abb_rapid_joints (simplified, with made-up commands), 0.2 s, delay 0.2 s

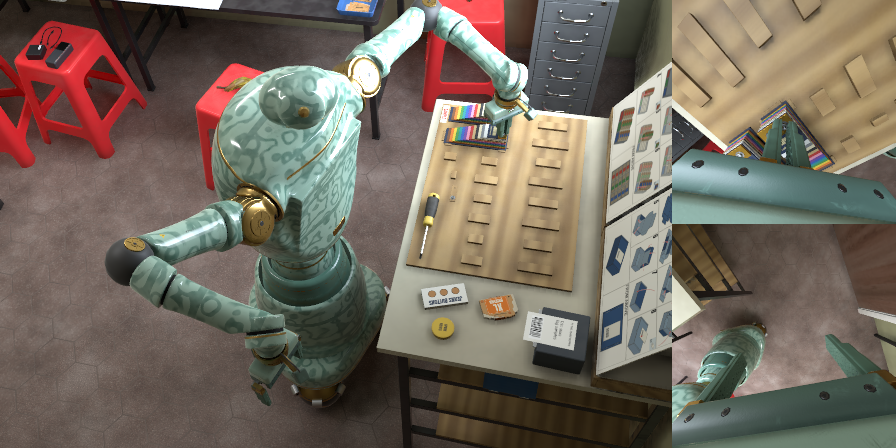R joints 36 126 -32 124 140 -84 36, 317 -474 228, 0 0 -100, 0 -100 0, 110. L joints 51 88 -52 108 113 -95 -165, 402 485 76, 0 1 -100, -55 -84 0, 8. Torso joints 257. Base. Camera 871 -901 1701, -36 45 -82, 85 51 -9
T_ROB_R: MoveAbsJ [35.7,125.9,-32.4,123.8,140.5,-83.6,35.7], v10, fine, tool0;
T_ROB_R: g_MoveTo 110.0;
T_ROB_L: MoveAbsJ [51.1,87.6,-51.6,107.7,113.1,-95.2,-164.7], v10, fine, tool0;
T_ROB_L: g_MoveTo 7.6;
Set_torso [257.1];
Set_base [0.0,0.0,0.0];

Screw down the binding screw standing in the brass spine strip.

T_ROB_L: MoveAbsJ [51.0,87.5,-51.7,107.8,112.9,-95.1,-164.5], v10, fine, tool0;
T_ROB_L: g_MoveTo 22.6;
Set_base [0.0,-0.2,0.0];
